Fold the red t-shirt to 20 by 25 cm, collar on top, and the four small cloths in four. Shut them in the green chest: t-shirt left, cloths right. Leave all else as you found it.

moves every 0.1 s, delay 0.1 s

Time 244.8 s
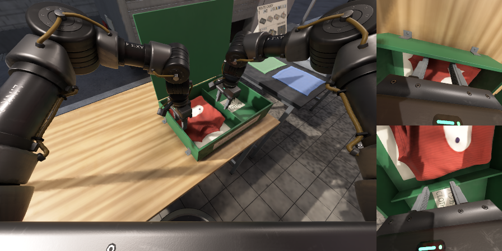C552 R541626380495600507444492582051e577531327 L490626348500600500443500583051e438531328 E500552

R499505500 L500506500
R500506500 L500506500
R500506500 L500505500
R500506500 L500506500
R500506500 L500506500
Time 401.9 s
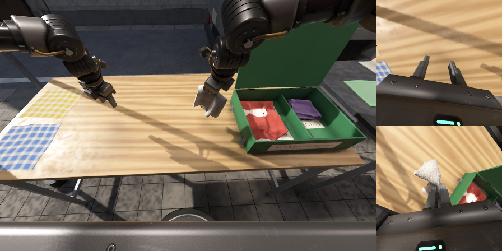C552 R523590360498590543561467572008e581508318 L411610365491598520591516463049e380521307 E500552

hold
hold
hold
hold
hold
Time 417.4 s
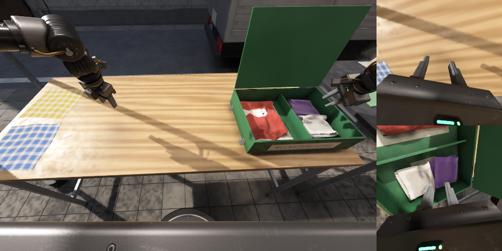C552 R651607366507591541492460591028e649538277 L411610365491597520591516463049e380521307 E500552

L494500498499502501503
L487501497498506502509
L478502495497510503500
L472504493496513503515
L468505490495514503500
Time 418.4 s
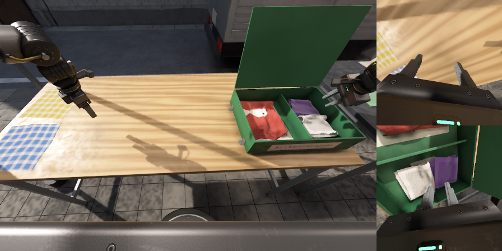C552 R651607366507591541492460591028e649538277 L387614357488599512570517430081e370523299 E500552

L461509485494516504500
L460510485494516504505
L460510484495516503500
L457511482495516502505e480514480
L455512479495516501500
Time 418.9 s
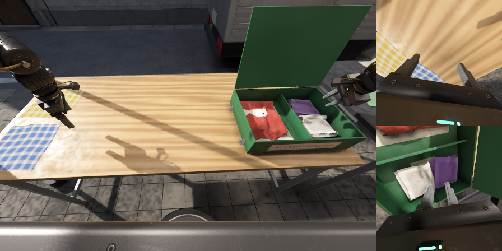C552 R651607366507591541492460591028e649538277 L366619350485599506546513412099e363527292 E500552

L453513477495515500504
L453514476495515500500e482515478
L455516476495515500505e484517480
L459519479495515500500
L464521483496514500500
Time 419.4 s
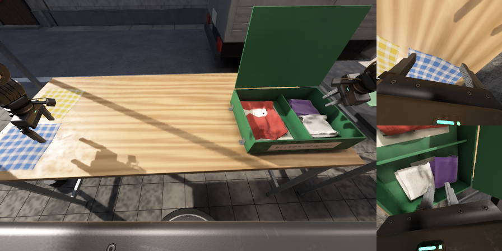C552 R651607366507591541492460591028e649538277 L343626338486599501521504402108e353535281 E500552

L471525487497511500500e494519495
R500500500 L479528491498508501500
L486526494499505501500
L492519497e498514499
L497510498500501500500e498510498
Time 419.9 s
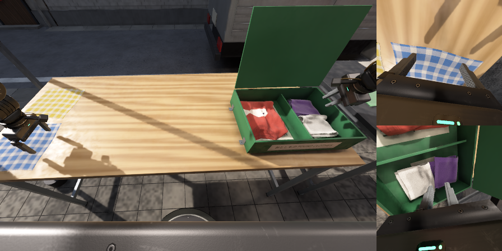C552 R651607366507591541492460591028e649538277 L332639333486599499506500400108e351543279 E500552

L499504499
hold
hold
hold
L499501500
L498504500
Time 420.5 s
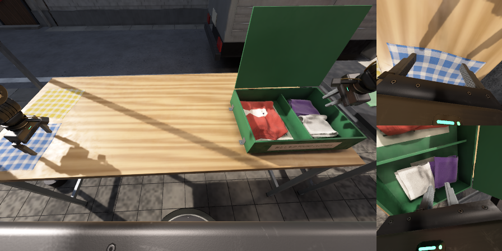C552 R651607366507591541492460591028e649538277 L331641332486599499505500400108e350546279 E500552

L497506500500500499500
L497507500
L496507500
L497507500
L497506500
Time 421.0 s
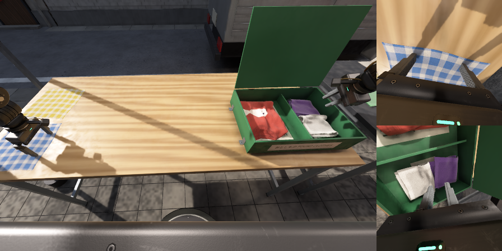C552 R651607366507591541492460591028e649538277 L329644332486599499505500400108e351547280 E500552

hold
hold
L499503500
hold
hold
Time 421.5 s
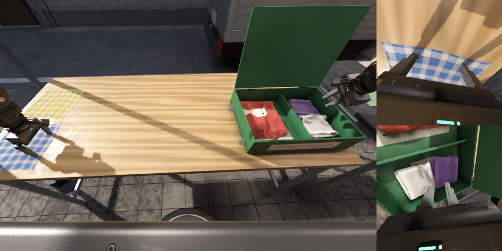C552 R651607366507591541492460591028e649538277 L329644333487599499505500400108e351548280 E500552

L501502500
L505502500
L510503501
L516503502
L522503502500501499500
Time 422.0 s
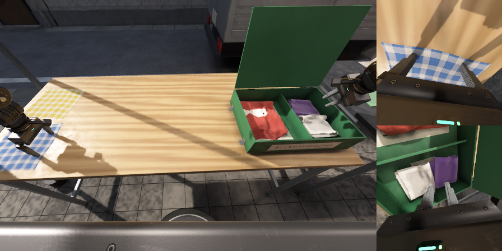C552 R651607366507591541492460591028e649538277 L332644333486599499505500400108e351547280 E500552

L528504503
L531504503500500499500
L535505503500500499500
L537505503500500498500
L538506503500500498500
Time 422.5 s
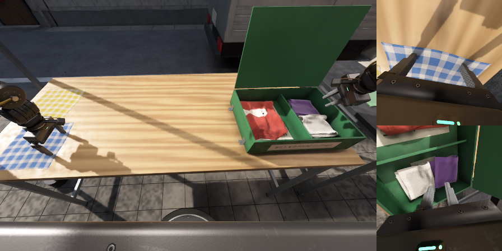C552 R651607366507591541492460591028e649538277 L346644334487599499505500400108e351547281 E500552

L537506503
L534506502500500498500
L529506502
L524506502
L517505501
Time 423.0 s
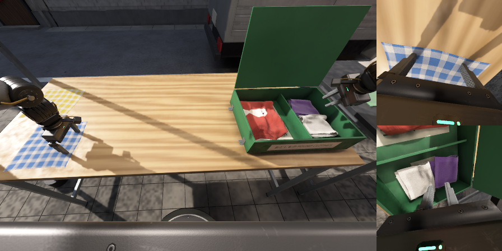C552 R651607366507591541492460591028e648538277 L363644336489599500505500400108e353547285 E500552

hold
hold
hold
L501505500
L505504500500500499500
L511503501
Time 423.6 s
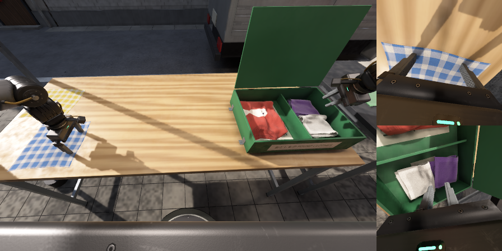C552 R651607366507591541492460591028e649538277 L366644336490599500505500400108e354547287 E500552

L517503502
L522503503500500499500
L528503503
L532503504500500499500
L537503504500500498500
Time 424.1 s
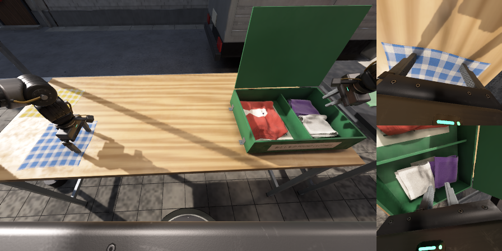C552 R651607366507591541492460591028e649538277 L377644337491600500505500400108e357547290 E500552

L539504504
L541504504500500498500
L541504505
L541503505500500498500
L541503505
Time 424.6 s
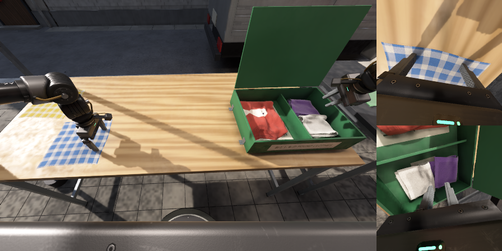C552 R651607366507591541492460591028e649538277 L396644340494600500505500400108e364547299 E500552

L541503505500500498500
L541503504500500498500
L541503504500500498500
L540503504
L541503505500500498500
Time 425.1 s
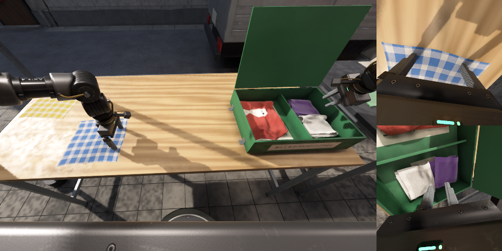C552 R651607366507591541492460591028e649538277 L416644342496600500505500400108e374549309 E500552

L541502505
L540502505500500498500
L541502504
L540502504500501498500
L541501504
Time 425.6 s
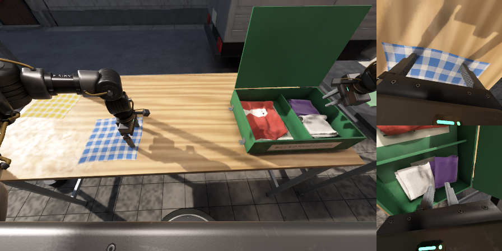C552 R651607366507591541492460591028e649538277 L436644344499600500505500400108e387550318 E500552

L541501505500500498500
L541501505
L540501504500500498500
L541501504
L540500505500500498500
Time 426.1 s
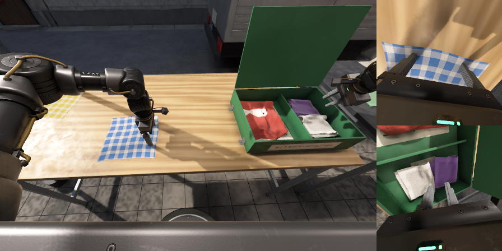C552 R651607366507591541492460591028e649538277 L457644347502600500505500400108e402552325 E500552

L540500505
L541500505501500498500
L541500505
L539500505500500498500
L539500504500500498500
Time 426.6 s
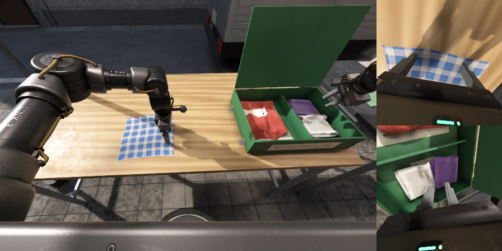C552 R651607366507591541492460591028e649538277 L477644349504600501505500400108e419554329 E500552

L540499505
L540500505500500498500
L539500505
L539501504501500498500
L536501504
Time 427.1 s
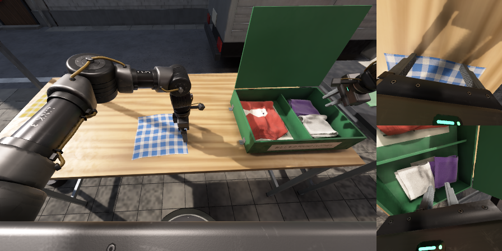C552 R651607366507591541492460591028e649538277 L497644352507600500505500400108e438555330 E500552

L535500504500500498500
L530499504
L525499503
L519499502501500499500
L514500501
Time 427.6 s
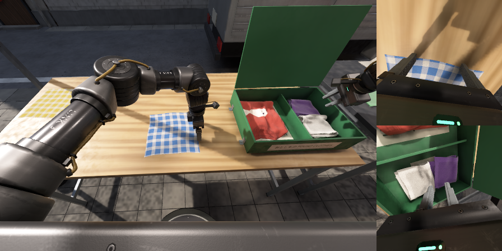C552 R651607366507591541492460591028e649538277 L513644354509600500505500400108e454556328 E500552

L507501501
hold
hold
hold
R492495498501499500500 L499496500
R483490496502498500504 L499492500501501500495
